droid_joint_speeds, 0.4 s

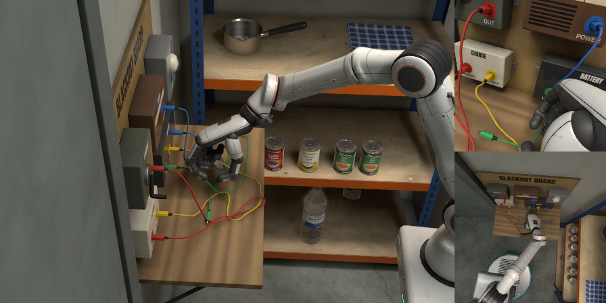R joints 30 27 99 49 52 -82, 685 -147 55, 5 40 -91, 100 4 8, 11, tips 25 44 155, 25 90 157, 9 62 105, -14 57 94, -30 55 85. Torso joints 481. Base. Camera 492 1005 1160, 10 -75 -65, -99 -14 1

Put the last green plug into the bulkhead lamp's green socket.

[-0.21, -0.03, 0.05, -0.20, -0.24, 0.37, 0.93, 0.000, 0.000, 0.000, 0.000, 0.000, 0.000, 0.000, 0.000, 0.000, 0.000, 0.000, 0.000, 0.000, 0.000, 0.000, 0.000, 0.000, 0.000, 0.000]
